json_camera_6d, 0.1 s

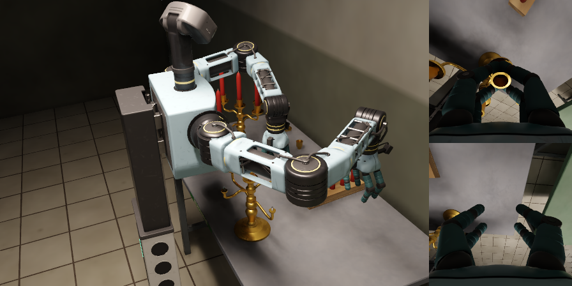R 418 134 1259, 6 87 50, 43 43 -80, 50, tips 19 -33 131, 19 33 131, -19 33 131, -19 -33 131. L 208 73 1506, 6 86 50, 83 23 -51, 0, tips 20 4 130, 19 -8 130, -19 -4 129, -19 5 129. Base. Camera 1828, -7 -87 -50
{"right": {"position": [0.418, 0.134, 1.259], "rotation": [0.901, -0.265, 0.344, 0.429, 0.426, -0.797], "gripper": 0.050, "thumb": [0.019, -0.033, 0.131], "index": [0.019, 0.033, 0.131], "middle": [-0.019, 0.033, 0.131], "ring": [-0.019, -0.033, 0.131]}, "left": {"position": [0.208, 0.073, 1.506], "rotation": [0.557, -0.446, 0.701, 0.828, 0.234, -0.509], "gripper": 0.000, "thumb": [0.020, 0.004, 0.130], "index": [0.019, -0.008, 0.130], "middle": [-0.019, -0.004, 0.129], "ring": [-0.019, 0.005, 0.129]}, "base": [0.000, 0.000, 0.000]}

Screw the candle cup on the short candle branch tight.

{"right": {"position": [0.418, 0.133, 1.259], "rotation": [0.901, -0.264, 0.344, 0.429, 0.425, -0.797], "gripper": 0.051, "thumb": [0.019, -0.033, 0.131], "index": [0.019, 0.034, 0.131], "middle": [-0.019, 0.033, 0.131], "ring": [-0.019, -0.033, 0.131]}, "left": {"position": [0.209, 0.072, 1.506], "rotation": [0.916, -0.254, 0.311, 0.395, 0.432, -0.811], "gripper": 0.000, "thumb": [0.018, -0.007, 0.124], "index": [0.019, 0.011, 0.120], "middle": [-0.019, 0.009, 0.121], "ring": [-0.019, -0.009, 0.121]}, "base": [0.000, 0.000, 0.000]}
